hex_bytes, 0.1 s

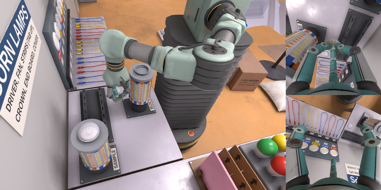R -145 211 835, 0 100 0, 9 0 -100, 142, tips 0 -82 147, 71 41 147, -71 41 147. L -68 517 450, -1 100 0, -49 0 -87, 8, tips 0 12 147, 10 -6 147, -9 -6 147. Base. Camera 1449, 5 75 66, 100 -7 0

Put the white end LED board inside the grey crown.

80080080080080080000080080080080080080080080080083D75A6E1800800800FFF800800800800800800800800800800800800
